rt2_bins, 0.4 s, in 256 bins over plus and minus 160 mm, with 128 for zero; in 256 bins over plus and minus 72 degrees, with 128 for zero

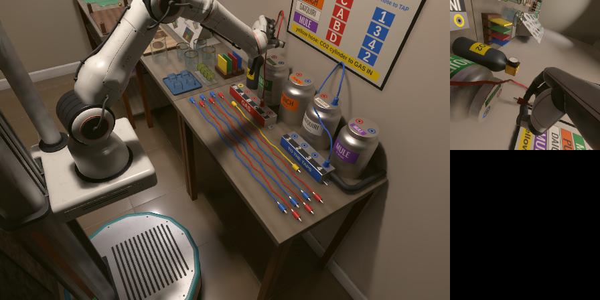R 895 241 283, 95 3 -31, -2 100 3, 2, tips 25 49 154, 26 81 156, 9 64 88, -14 62 79, -31 59 72. Base. Camera 69 -696 866, 36 59 -72, 87 -50 2

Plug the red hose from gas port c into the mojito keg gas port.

0 129 127 100 127 128 128 255 128 127 129 127 129 129 128 128 129 128 128 128 128 128 128 128 128 128
